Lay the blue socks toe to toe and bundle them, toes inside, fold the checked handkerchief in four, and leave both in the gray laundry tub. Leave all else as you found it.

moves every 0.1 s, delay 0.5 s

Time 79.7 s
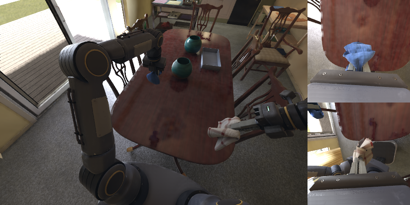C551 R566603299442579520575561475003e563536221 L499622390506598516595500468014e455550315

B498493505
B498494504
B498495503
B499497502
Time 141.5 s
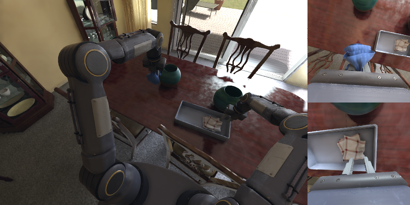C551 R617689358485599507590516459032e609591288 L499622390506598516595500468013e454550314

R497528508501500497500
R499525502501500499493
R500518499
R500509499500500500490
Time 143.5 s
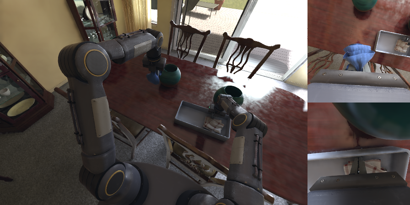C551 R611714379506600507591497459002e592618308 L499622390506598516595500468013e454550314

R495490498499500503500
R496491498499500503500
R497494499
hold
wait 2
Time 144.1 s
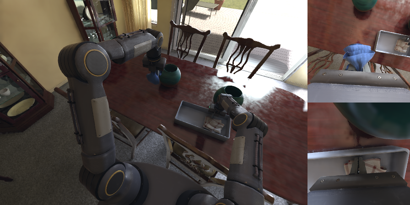C551 R611713378505600506591498459002e592617307 L499622390506598516595500468013e454550314

hold
hold
hold
hold
hold
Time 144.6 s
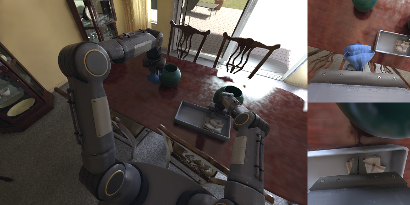C551 R610711378502600505591500459002e592616307 L499622390506598516595500468013e454550314

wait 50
R496499498498500497500
R493499498496500493500
R487500498493500488500
R486500498492500485500
R486501498493501483500
R489502498495501483500
R490504497497500482500
R491505497498499482518e474510508
R493504498499499486500
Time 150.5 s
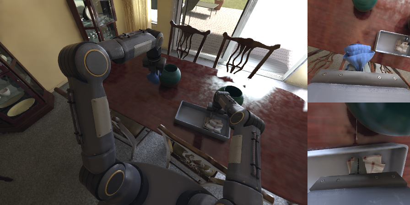C551 R607711378511599500591490459002e587616310 L499622390506598516595500468013e454550314

R496503499500500491500
hold
R498502498
R499503497
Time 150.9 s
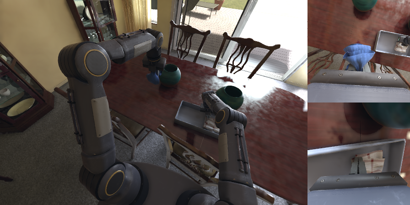C551 R603712377534594492585466460002e574617315 L499622390506598516595500468013e455550314

R499502497
R499501498
R498499498
R495494499
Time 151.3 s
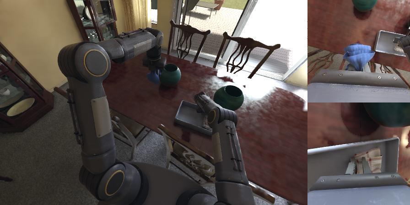C551 R601711378548587492579453461019e568618316 L499621390506598516595500468013e455550314

R491488500
R489481501
R488477501
R491473501501500503500
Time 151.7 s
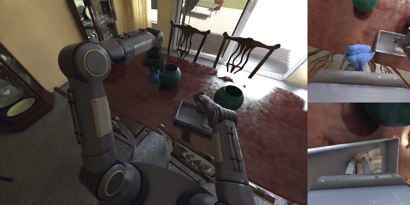C551 R601711378548587492579453461020e568618316 L499622390506598516595500468013e455550314

R495473499501500507500
R499472499502500513500
R500476498503500516500
R501484499502500512500
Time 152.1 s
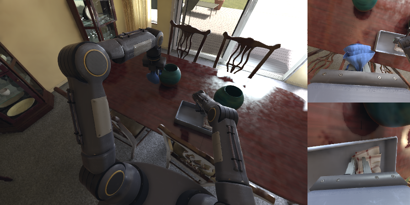C551 R598707378548588491579453461020e567614316 L499621390506598516595500468013e455550314

R500494499
hold
hold
hold
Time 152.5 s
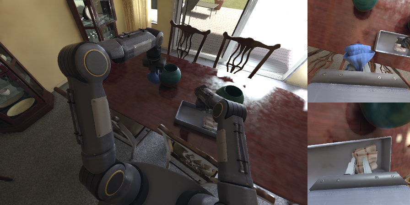C551 R595697378539592493583461460020e570604314 L499621390506598516595500468013e455550314

hold
R501499498
R501500497
hold
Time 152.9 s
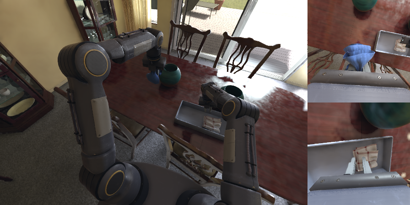C551 R595693378529595495587471460020e575600312 L499621390506598516595500468013e455550314

hold
hold
hold
hold
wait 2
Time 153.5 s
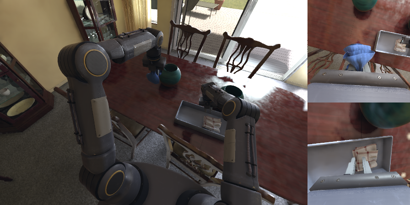C551 R595693378530595494587471460020e575599312 L499621390506598516595500468013e455550314

hold
hold
hold
R500499499
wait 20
R507493493501500501500 L505503498
R516484485502500503500 L512507497499500500500
R530472474504500505500 L524514495
R540464465505499506500 L534521494499501500500
R550454456506499508500 L543529493498501500500
R554450452506499509500 L549534492498501500500
R557447450506500509500 L555539492498502500500
R555449450506500509500 L558542491498502500500
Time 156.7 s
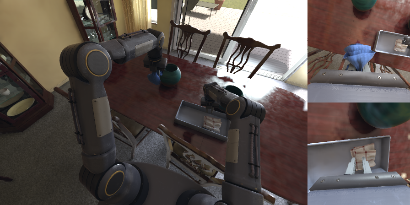C551 R599690375528596496587473459020e578595310 L501623389506599516595500467013e456550315

R549455456505499508500 L558546491497502500500
R541462463504499506500 L558548491497502500500
R529473474503500504500 L556550492498502500500
R516483485502500503500 L551549493498501500500
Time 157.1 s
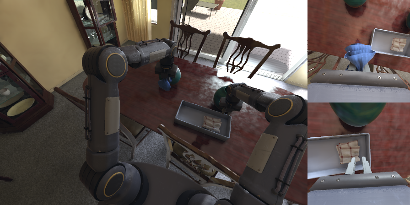C551 R617673360518598504590485459020e594575291 L517634387505599513594499466013e466555320

R506492493 L543548494498501499500
L536546495499501499500
L525543496499501499500
L515540497
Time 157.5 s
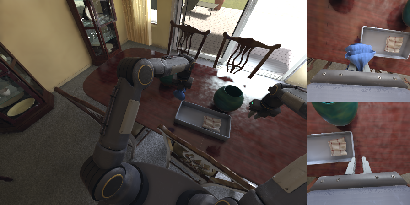C551 R637655342507599512591498459020e605564269 L541653384505600508592499462013e484569328

L507541498
L501541499501500498500
L498543500502500498500
L498542500503499498500
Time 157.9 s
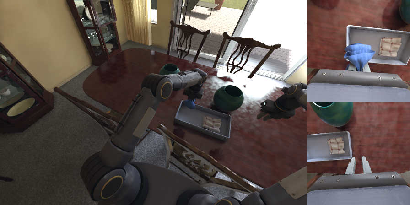C551 R642651338504599514591502459020e606563265 L560673382504600506592498460013e500588330

L499542499503499497500
L499536499503500497540
L498527499502500498540
L499516500501500498540
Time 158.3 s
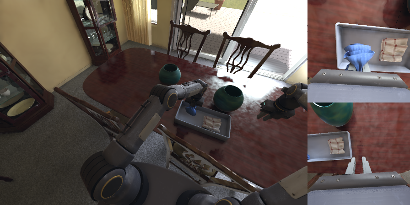C551 R642651338504599513591502459020e606563265 L564691381505600505591497459013e506601331

L499507500501500499540
L499502499500500499540
L499499499500500500528
hold
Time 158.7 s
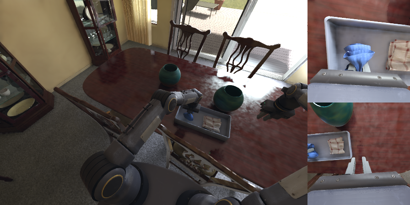C551 R642651338504599513591502459020e606563265 L564708381508599509591496459013e507609332

hold
L499498499
L499496499
L499491499
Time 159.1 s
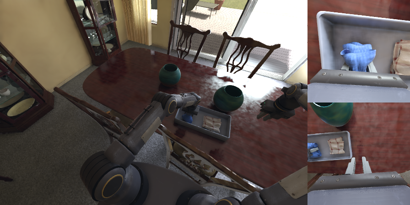C551 R642651338504599513591502459020e606563265 L564712381509599510591496458044e507612332

L499478499
L499464499
L499454499
L498451499
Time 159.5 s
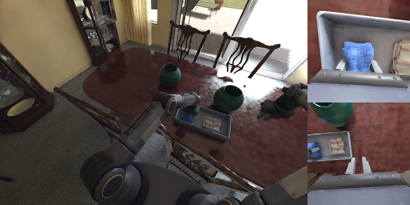C551 R642651338504599513591502459020e606563265 L564712381509599510591496459058e507612332

L497448494
L495449488
L494454484e487462493
L494465485
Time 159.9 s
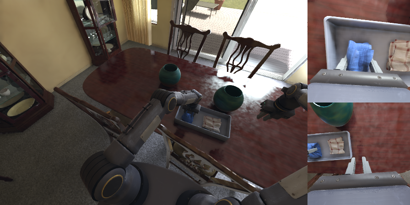C551 R642651338504599513591502459020e606563265 L564704381509599510591496459058e506606332

L496481491
L498492496
hold
hold
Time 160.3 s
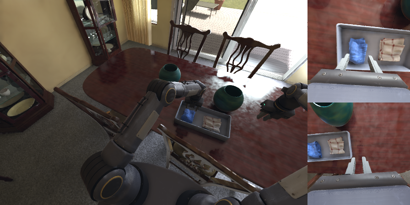C551 R642651338504599513591502459020e606563265 L563684379510599510591496458058e502590330

hold
hold
R498498500
R497498500
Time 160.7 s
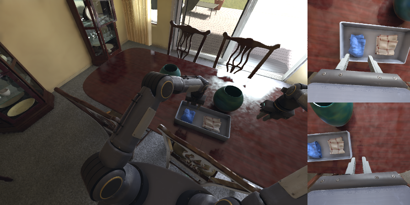C551 R642651338504599513591502459020e606563265 L562675375509599510591496459058e499582328

hold
hold
hold
hold
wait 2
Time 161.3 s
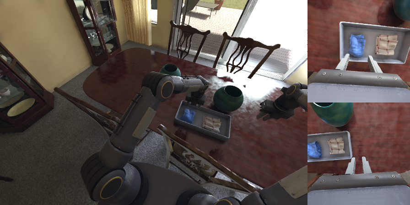C551 R642651338504599513591502459020e606563265 L562675375509599510591496459058e499582328

hold
hold
hold
hold
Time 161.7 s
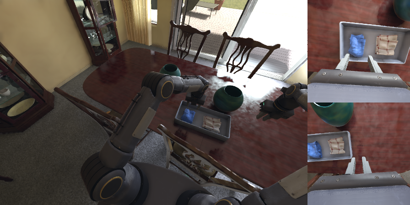C551 R641651338504599513591501459020e606563265 L562675375509599510591496459058e499582328

hold
hold
hold
hold
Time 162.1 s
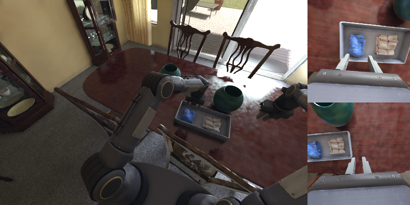C551 R641651338504599513591502459020e606563265 L562675375509599510591496459058e499582328

done
